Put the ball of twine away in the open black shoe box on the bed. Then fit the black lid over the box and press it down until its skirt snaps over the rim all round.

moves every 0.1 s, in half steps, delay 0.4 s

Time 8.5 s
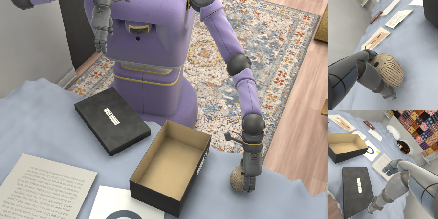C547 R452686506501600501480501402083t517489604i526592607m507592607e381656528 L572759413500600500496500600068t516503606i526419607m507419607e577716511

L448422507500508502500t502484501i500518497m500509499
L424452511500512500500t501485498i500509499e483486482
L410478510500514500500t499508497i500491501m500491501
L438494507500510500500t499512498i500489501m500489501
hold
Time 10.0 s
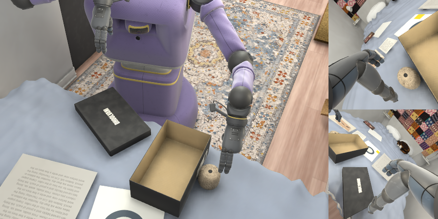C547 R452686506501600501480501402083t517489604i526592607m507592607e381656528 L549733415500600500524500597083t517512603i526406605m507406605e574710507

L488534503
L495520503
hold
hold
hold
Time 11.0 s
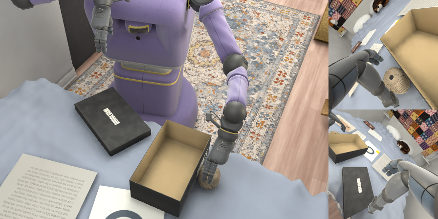C547 R452686506501600501480501402083t517489604i526592607m507592607e381656528 L542746415500600500542500591083t517516602i526404604m507404604e570714507

L499546504
L499540504
L497532503
L497518503
hold
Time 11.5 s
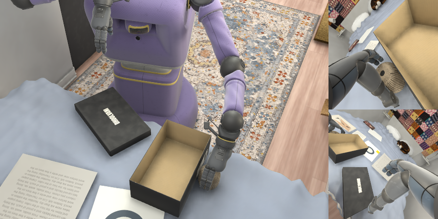C547 R452686506501600501480501402083t517489604i526592607m507592607e381656528 L542758415500600500542500591083t517516602i526404604m507404604e568718508

hold
Lt500497502i500507502m500507502
Lt500489504i500513502m500513502
hold
Lt500489503i500512501m500512501
Lt500502499i500501500m500500501
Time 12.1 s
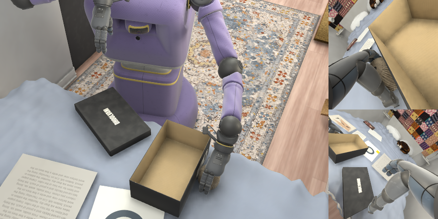C547 R452686506501600501480501402083t517489604i526592607m507592607e381656528 L542763416500600500542500591083t516516602i526404605m507404605e567719509

Lt500497501i500504501m500500501
Lt500489502i500509501m500503501
Lt501479503i500516499m500508500
Li500515499
Lt501481502i500519498m500512499
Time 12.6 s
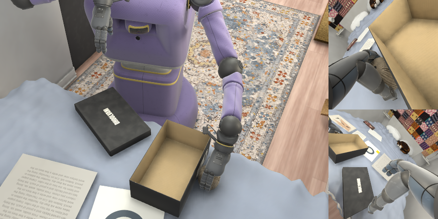C547 R452686506501600501480501402083t517489604i526592607m507592607e381656528 L542763416500600500542500591075t517507605i526416607m507416607e567719509

Li500520498
Lt500483502
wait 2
L500482502
L502458501
L504428499
L506410499
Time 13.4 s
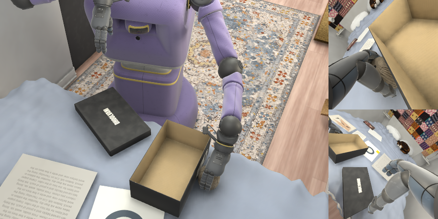C547 R452686506501600501480501402083t517489604i526592607m507592607e381656528 L542763416500600500542500591066t516501607i526419607m507419607e567719509

L506400499
L502398501
L486402503
L468414506
L437444512
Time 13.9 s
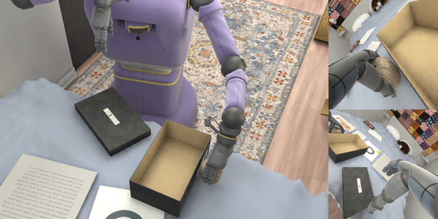C547 R452686506501600501480501402083t517489604i526592607m507592607e381656528 L543747415500600500542500591067t516501607i526419607m507419607e570713507

L411474516
L400496519e459502485
L400506521
L410526519
L419552516
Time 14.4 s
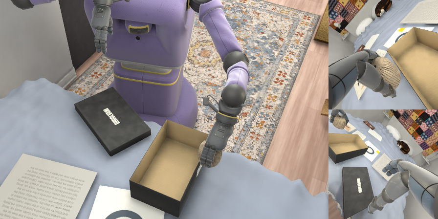C547 R452686506501600501480501402083t517489604i526592607m507592607e381656528 L534726416500600500541500591067t516501607i526419607m507419607e567708503

L447576511
L475592506
L493598504
L497594503
L500576502500500500500
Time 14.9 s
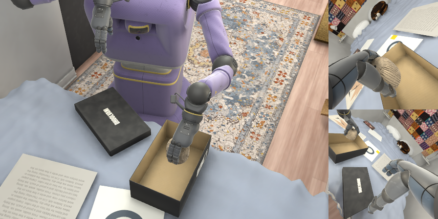C547 R452686506501600501480501402083t517489604i526592607m507592607e382656528 L510733420500600499542500591067t516501607i526419607m507419607e557714503

L500554502
L500540502
L500530502t501487502i500515499m500509500
L500518502t500496501i500505500m500503500
Lt500501500i500499500m500499500
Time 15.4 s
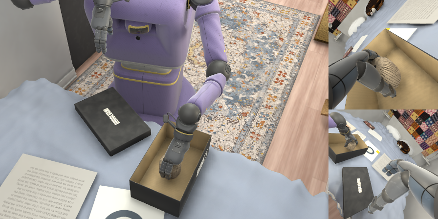C547 R452686506501600501480501402083t517489604i526592607m507592607e381656528 L508756421500600500542500591067t516501607i526419607m507419607e555722507

Lt500501500i500497500m500497500
Lt500502499i500496500m500496500
Lt500511495i500487497m500487497
Lt501514493i500486496m500487496
L500500502t501514492i500491497m500491497
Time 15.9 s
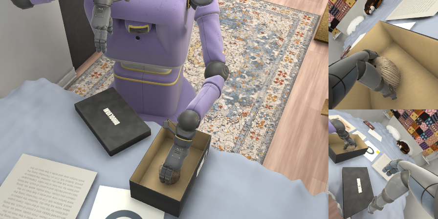C547 R452686506501600501480501402083t517489604i526592607m507592607e381656528 L508761421500600500542500591073t516505606i526416607m507416607e554723507

Lt500504498
Lt500499501
Lt497496502i500501500m500501500
Lt499498501
Lt501499500
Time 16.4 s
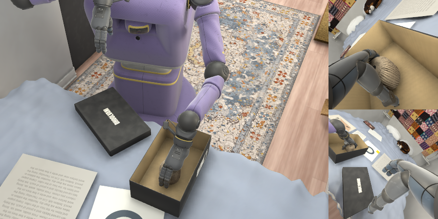C547 R452686506501600501480501402083t517489604i526592607m507592607e381656528 L508762421500600500542500591083t517518599i526403604m507403604e554723507

Lt501500500
hold
hold
R495512495505502495500e485500508 L500480502
R488526486510504489500e473500515 L499454502
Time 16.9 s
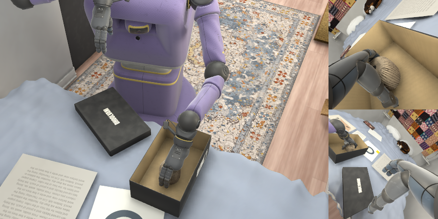C547 R452686506501600501480501402083t517489604i526592607m507592607e381656528 L508762421500600500542500591083t517515601i526404604m507404604e554723507

R480538478515508484500e460506520 L499426502
R474548471519510477500e456522521 L499410504
R472552470522510474500 L497398511501500498500
R471556468524510473500 L493400522503502495500
R474556469522512474500 L487420549503504489500
R474554469522512474500e472564511 L480446577506506482500e509484494
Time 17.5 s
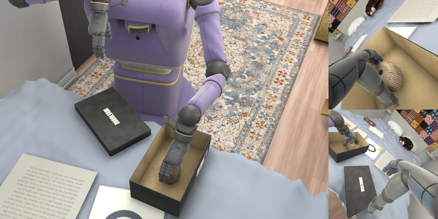C547 R449692502510599509477511403083t517489604i526592607m507592607e374658532 L508750421500600500541500591083t516515601i526404604m507404604e556719505

R474552469522510474500e478564512 L474470595508506475500
R474554469522510474500 L472486602510506473500
R476554471522512474500 L471494604510508473500
R476554471522512474500 L471496604510508475500
R476554469522510474500 L471496606510508475500e491482488
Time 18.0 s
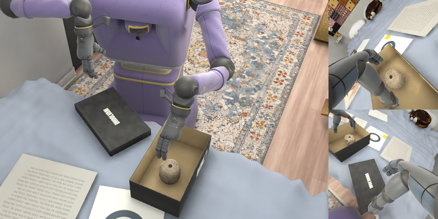C547 R443706494535589528473538412083t517489604i526592607m507592607e365675536 L505729433510599502544493590083t516515601i526404604m507404604e559714503

R474554469523510476500 L471494606510508473500e497460478
R474554471523512476500 L471494606510508473500e495438470
R476556471524512473500 L469494607510506475500e491410463
R476556471522510474500 L471494604510506475500e482392461
R476558471522510474500 L472496604510506475500e463392466
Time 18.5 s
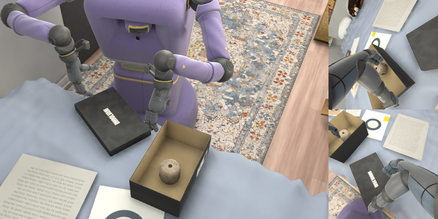C547 R437720485559570541478563425083t517489604i526592607m507592607e362687539 L498727461534594508546476586083t516515601i526404604m507404604e558712501

R476554471523510476500 L471498606510506475500e442404475
R479552472521510478500 L471504606510506475500e426418484
R483540480514508482500 L472522602510506473500e415436490
R488530486509506487500 L474542595512506472500e407454499
R494514493505504495500 L479560582510506475500e409468506
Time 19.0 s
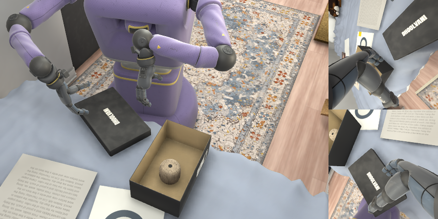C547 R430735477577543547489582444083t517489604i526592607m507592607e366699539 L491725489557582511543459580083t516515601i526404604m507404604e550687493

R500504500 L484570566507506478500e414478511
L487562547506504484500e431484513
L491544531505502488500e453488512
L498522515e477492508
L500508506
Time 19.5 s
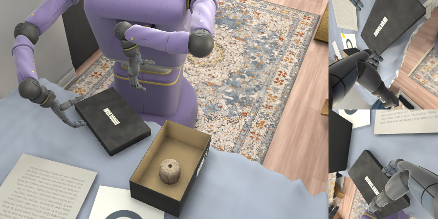C547 R427742473584528546496588453083t517489604i526592607m507592607e369703537 L486734514576564513536442573083t516515601i526404604m507404604e526675493

hold
hold
hold
hold
R503500503 L502502501
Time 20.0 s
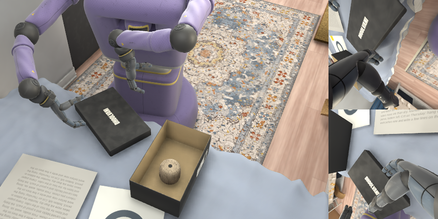C547 R427742473584528546496588453083t517489604i526592607m507592607e370703537 L484742519581558514532438571083t516515601i526404604m507404604e519674495

L504504499
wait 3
Lt508495502i500498500m500498500
Lt535474502i500490498m500490498
Lt552447491i500478492m500478492
Lt544424473i500477489m500477489
Lt507418460i500481488m500481488
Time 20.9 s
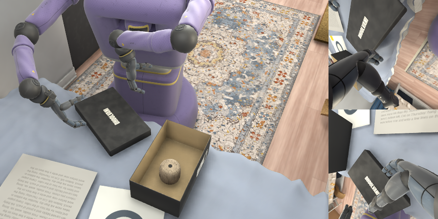C547 R427742473584528546496588453083t517489604i526592607m507592607e369703538 L485742519581558514533438571083t516515601i526404604m507404604e520674495

Lt487441468i500488490m500488490
Li500492492m500492492
Lt489488492i500494494m500494494
Lt493495497i500496496m500496496
R503512503 L502512501t495497499
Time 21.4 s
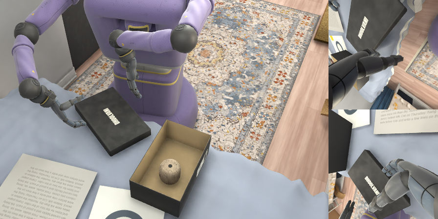C547 R427742473584528546496588453083t517489604i526592607m507592607e369703538 L485742519581558514532438571039t569433576i526378593m507378593e520674495

R503532503 L502532501i500499499m500499499
R505550505 L502552500
R507558504 L500562500t499499499
R508550508 L497554497t499500500
R513530511 L490532492
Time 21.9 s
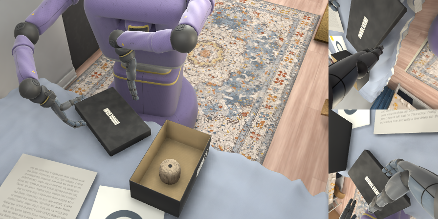C547 R427744473584529546496588453083t517489604i526592607m507592607e370704538 L485744519581558514532438571026t552412563i526370585m507370585e519676495

R518514514 L485514489
R520504516 L483506488
R517502512 L487504489e496508501
Le502506500
R508502506 L497500497i500500499m500499499
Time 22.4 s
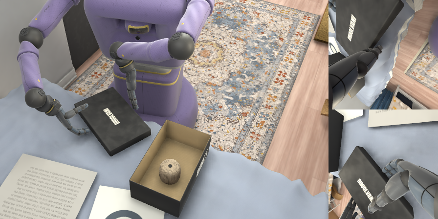C547 R429755475584528546496588453083t517489604i526592607m507592607e372709539 L483755517581558514533438571026t551412563i526370585m507370585e517683495

Li500500499m500498497
Ri500498501m500498501 Li500499499m500498497
R506496507 L496494499i500497497
R506486509i500497501m500497501 L494482501i500496495
R504470509 L492468502i500496495
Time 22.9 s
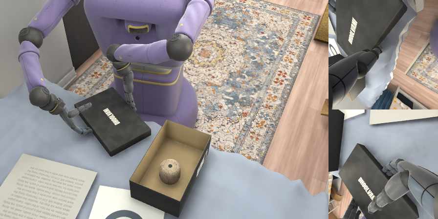C547 R431755476584529545495588452083t517489604i526593606m507593606e371709539 L481756516581557514532437571023t551412563i526373588m507373588e516684496

R504456509i500495501m500495501 L494456501
R505444511 L494444501i500496495
R505432511i500495501m500495501 L493432504e498438500
R504424509i500495501m500495501 L492422502499502502500i500496494e499420504
R506422509501500498500i500495501m500495501 L496420499i500496494e504414507
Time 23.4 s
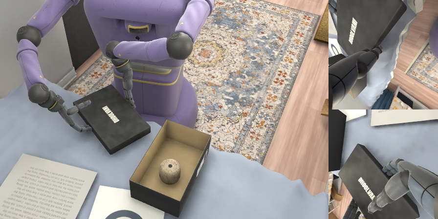C547 R431750476584530545494588452083t517489604i526594606m507594606e369707540 L481750516581557514532437571024t551412563i526372587m507372587e517681495

R516424504501504498500i500495501m500495501 L509424485499506502500i500495493m500498498e520416507
R526432498501510498500m500495502 L529430466498512500500e546430501
R538444488501516496500i500494502 L548442447496518501500i500494492m500497497e571450495
R547464480502520493500m500494502 L561462431496522501500i500494492m500497496e589464492
R554480476500522494500 L569476421498524500500i500494492e599476494
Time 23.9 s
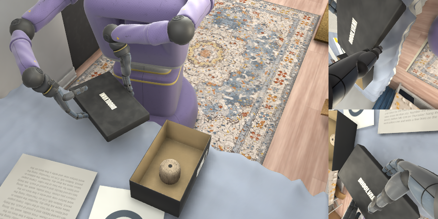C547 R431731477585530543493588452083t517489604i526593606m507593606e364699540 L481731516581557512534437570024t551412563i526372587m507372587e518663496

R558492477501524496500 L570488417498526500500e598486498
R560500477501524496500 L568496417496528501500i500494492m500497496e598488504
R560500477499524494500 L566496417496528501500i500494491
R561502479499524494500m500495501 L565496416497528503500m500497496
R560504477500524494500 L563500414497530503500i500494491m500497496
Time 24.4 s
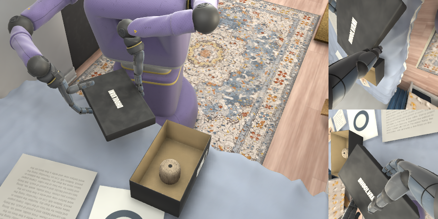C547 R440722469592529525485587454083t517489604i526592607m507592607e366696537 L498722497583555496545436563025t551412563i526371586m507371586e541655495

R562502476500524494500 L561500415496530501500m500499498
R564502478499524494500i500495501m500495501 L558496417496528501500i500494491
R564502476499526494500 L557496416496528501500i500494491m500499498
R566500475499524494500 L555496414496528501500i500495492m500499499
R566500475499524494500 L553496415497530503500
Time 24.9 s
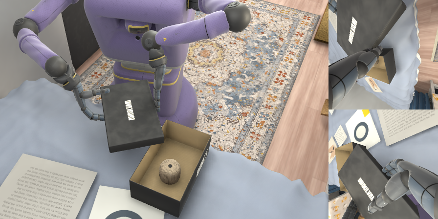C547 R454723461596527502476587458083t517489604i526592607m507592607e373696533 L516722474581554475558436550026t551412563i526370585m507370585e564655499

R568500475499526494500i500496501m500496501 L551496415497530503500
R570500474499526494500 L549496416496528501500m500500499
R569502472499524494500 L547498416496528501500m500500499
R569500470497524495500 L545498417498530500500m500499500e514508507
R571498472497526495500i500497501m500497501e576492473 L545496415498530500500i500496493
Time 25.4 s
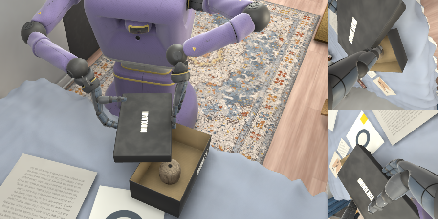C547 R468724453594525478468588464083t517489604i526591607m507591607e383696527 L532721451573552456568436536026t551412563i526370585m507370585e580659505

R569498472497524495500 L540494420496526501500i500496493m500499500
R564498474497520497500 L534496430496524501500m500500501
R550500479499516496500 L523496445498520500500
R538498486499512496500e551490491 L515496461499516502500i500496494m500501501
R525496492497508497500i500497500m500497500e533488494 L503498481499510502500m500500501
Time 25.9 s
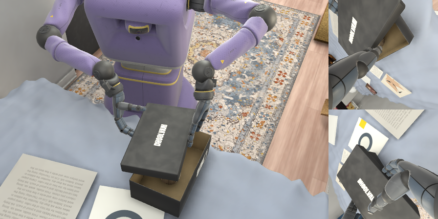C547 R485724444587523456462588471083t517489604i526591607m507591607e400695520 L545720427561550439573435520026t551412563i526370584m507370584e585662507

L499498494
Li500496495
R505498503 Li500496494
Ri500498501m500498501
hold
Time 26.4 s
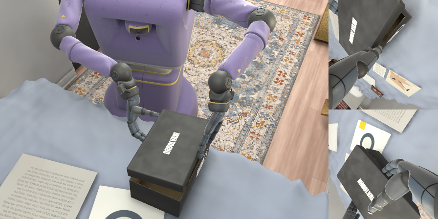C547 R492725440582522447460588474083t517489604i526591606m507591606e411693519 L551720416555550432575435512026t551412563i526370584m507370584e584665506

R507498502500500498500i500499501m500499501 L491502504500502502500
R509498504500502500500 L488506503503504503500
R509498504500504500500 L486508501503506505500
R510498506500504500500 L488508501501508506500
R510504506500502500500 L488512503
R509512504i500496501m500496501 L489518505
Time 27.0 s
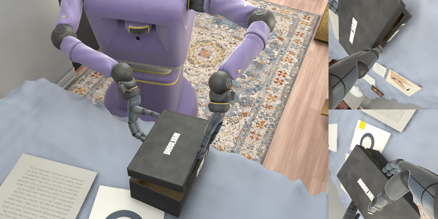C547 R493725440581523446459588475083t517489604i526592607m507592607e411693519 L550720416554550432575435511026t551412563i526370585m507370585e584665506

R507518502 L489522505i500495493m500499499
R507520502 L489524505
R511516501 L491518506
R514508499i500495501m500495501 L497508503i500495492
R516500498 L500502502
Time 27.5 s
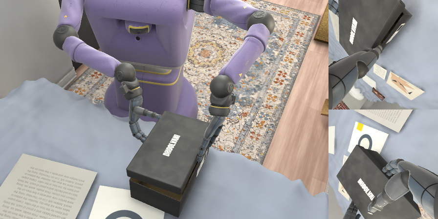C547 R493728440579525444457587477083t517489604i526593606m507593606e413694519 L550725415551551431576436509026t551412563i526371585m507371585e584667505

R516498498 L500500502
R516498498500498498500 L499506502503502505500e493498496
R516496498500498502500 L499514502504502509500
R514494499501498506500 L496518501504502509500m500499498
R514494497503498505500 L496520499505502511500
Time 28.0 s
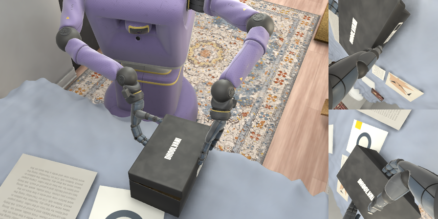C547 R495731440579525444457587477083t517489604i526592606m507592606e415695519 L552727414551551431576436509026t551412563i526371585m507371585e584669505

R509496494503498503500 L491516496502502510500
R504498493 L486508495i500495492
R502498493 L483500496501502504500
R503496495m500495501 L484498500
R505498497 L486500501502502501500
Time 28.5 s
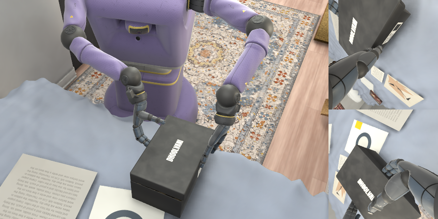C547 R496731438578532445452585480083t517489604i526592606m507592606e421693519 L553732413548557433580440506026t551412563i526370585m507370585e583671505

R505500497501500496500 L486502501504502501500
R505504497505500495500 L486506501506502500500i500495492
R506508499504498493500i500496501 L486510501506502500500
R504510501502498493500 L484512504506502500500
R505510503501498496500 L485512506
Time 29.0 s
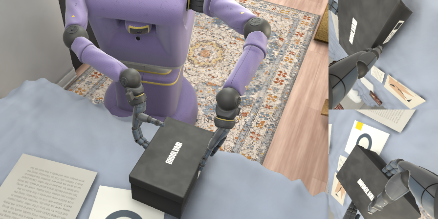C547 R495731436577532445451585481083t517489604i526592606m507592606e422693519 L552733411548558434580440505026t551412563i526370585m507370585e581672503

R507508504m500496501 L487510507
R507506504 L487506507
R507504502 L487506507m500499498
R507506502 L487506507
R507506502 L487506505
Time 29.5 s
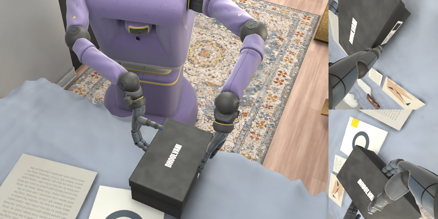C547 R495734436578533447453587485083t517489604i526592606m507592606e423694519 L552736410548559436579439503026t551412563i526370585m507370585e578673501

L487502505
hold
hold
R498498509497498495500 L500492500498502500500
R487498514496498491500 L511488495498502499500
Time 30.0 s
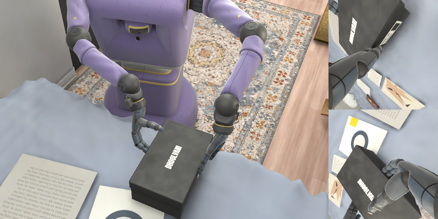C547 R495736435578533447453587485083t517489604i526592606m507592606e424695519 L552737410548559436579439503026t551412563i526370585m507370585e578674501

R479500516 L519488493498500499500
R477496514i500502500m500502500 L521490495i500500499m500502502
R486480510i500503499m500503499 L512476499500500500500i500502502m500502503
R495460503i500503499m500503499 L500458502i500502503e493480498
R508454498 L489450507
R517456494i500501500m500501500 L479456514
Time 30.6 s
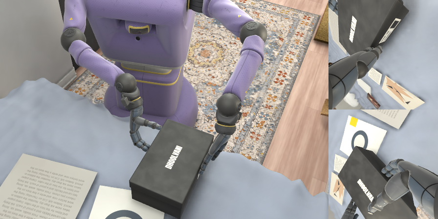C547 R492735438580529447456588483083t517489604i526588607m507588607e416696519 L555735408549558435578438504028t551412563i526368581m507368581e579674502

R528472489 L469474518i500501501m500501501
R533486483 L464488521
R532504486 L466504519
R523514492 L475514515
R510518498 L486518510
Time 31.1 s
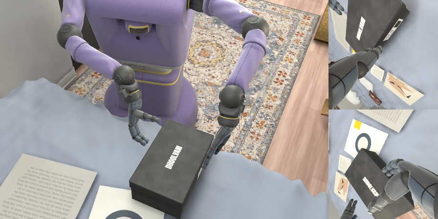C547 R494726437580529447456588483083t517489604i526592607m507592607e420691518 L553725409549558435578438504026t551412563i526370584m507370584e579668503

R500518502 L495518505
R497518503 L499518502
R499516504 L499516502
R499516504 L499512502
R499518504500500500500 L499514502
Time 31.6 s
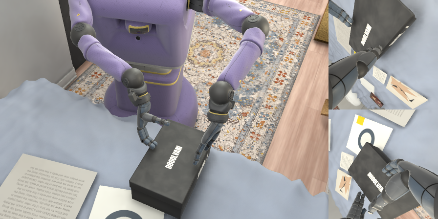C547 R500728433580529447456588483083t517489604i526592607m507592607e429691519 L547727413549558435578438504026t551412563i526371585m507371585e579669502

Rm500504499
hold
Rm500507498 Li500499499
Rm500508498
R503508505m500509498 L499506502
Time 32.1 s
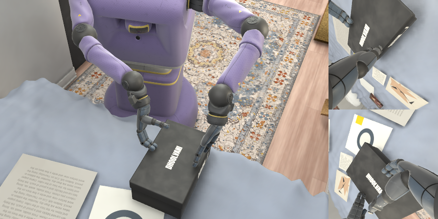C547 R500730433579529446456588482083t517489604i526588607m507588607e430692520 L547730413548558434579439504025t551412563i526371585m507371585e579670502

R503492505m500510498 L499492502e491488496
R500472506m500511497 L502470501e493478498
R484442512m500510497e464466488 L513438495i500499499
R470420520m500502499e443448487 L527420491
R459416525m500499501e436446491 L536414487
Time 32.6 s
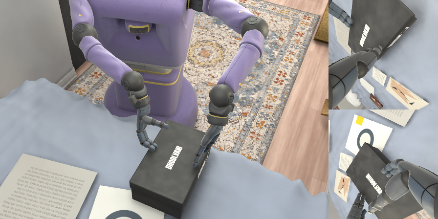C547 R500729433579529447456588482083t517489604i526589607m507589607e430692520 L547730413548559435579439503025t551412563i526371585m507371585e579670502

R457426525m500498501 L539426484500500500500
R464446521 L533444485
R477462516m500499500 L522462490
R488480509 L510480498
hold
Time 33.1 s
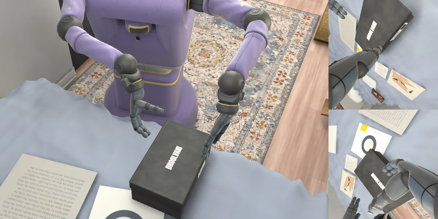C547 R493711437579529446456588482083t517489604i526593606m507593606e415681517 L555711409549558435578438504026t551412563i526370584m507370584e580663504

hold
hold
hold
hold
R497504503 L497500505
hold
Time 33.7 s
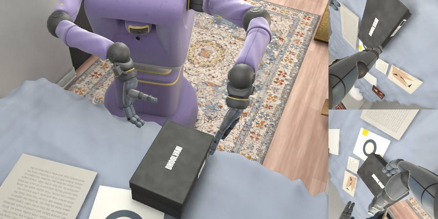C547 R490706439580529447456588482083t517489604i526592607m507592607e411678517 L558705407549558435578438504026t551412563i526370584m507370584e579662504

R497502503
hold
hold
hold
hold
hold
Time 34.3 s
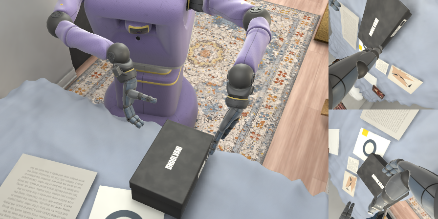C547 R489706439580529447456588482083t517489604i526592607m507592607e411678517 L558705407549558435578438504026t551412563i526370584m507370584e579662504

hold
hold
hold
hold
hold
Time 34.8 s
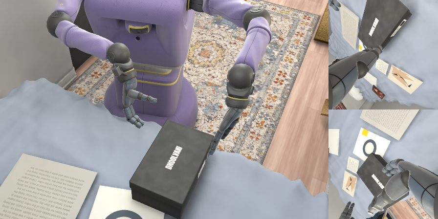C547 R489706439580529447456588482083t517489604i526592607m507592607e411678517 L558705407549558435578438504026t551412563i526370584m507370584e579662504

done
